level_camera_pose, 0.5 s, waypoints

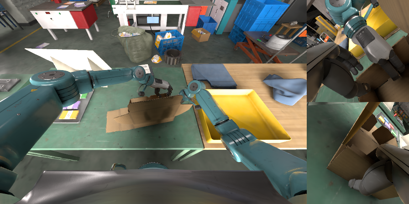R 105 559 328, -2 100 -1, -100 -2 -6, 5, tips 15 37 123, 21 56 125, 4 59 124. L 65 477 391, 21 98 3, -96 21 -16, 32, tips 15 -24 124, 21 -70 125, 4 -70 126. Base. Head 0 54. Camera 1378, 0 81 58, 100 0 0
R526640332498600499400498494005t500500500i500500500m500500500 L516619348521598503404521484032t500500500i500500500m500500500 B500500500 E500500

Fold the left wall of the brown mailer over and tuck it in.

R526640332498600499400498494000t500512496i499491496m500494497 L515623347521598503404521484031t500499500m500499500 E499500
